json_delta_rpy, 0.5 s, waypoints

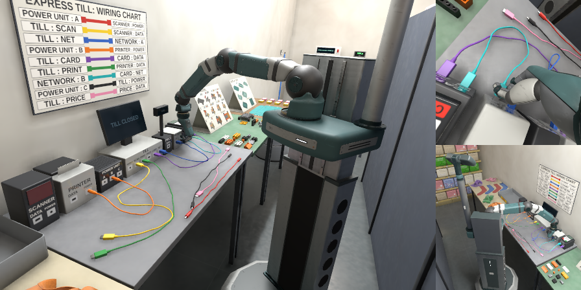R 192 -642 843, 22 -50 -83, -32 77 -55, 0, tips 49 51 113, 21 46 121, 5 37 70. Base. Camera 757 590 1343, -51 -78 -36, -85 53 5

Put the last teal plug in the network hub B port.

{"arm": {"position": {"x": -0.6, "y": -0.8, "z": -0.9}, "rotation": {"roll": 0.1, "pitch": -0.3, "yaw": 0.1}, "thumb": {"thumb_x": -8.8, "thumb_y": 3.6, "thumb_z": 0.6}, "index": {"index_x": -1.3, "index_y": -5.6, "index_z": -2.3}, "middle": {"middle_x": -1.2, "middle_y": -0.1, "middle_z": 0.9}}}
